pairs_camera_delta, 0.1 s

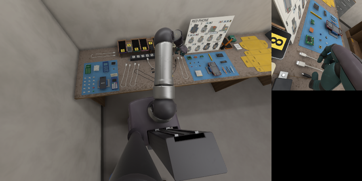R 436 -358 907, -1 36 93, 99 15 -5, 15, tips 17 26 107, 17 68 108, 6 44 74, -10 40 66, -22 39 60. Base. Camera 794, 0 -36 -93

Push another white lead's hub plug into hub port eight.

position x=+19 y=+13 z=+37 rotation rx=+0.2 ry=+0.3 rz=+0.4 grip=+1 thumb thumb_x=+0 thumb_y=+0 thumb_z=+0 index index_x=+0 index_y=+0 index_z=+0 ring ring_x=+0 ring_y=+0 ring_z=+0 little little_x=+0 little_y=+0 little_z=+0
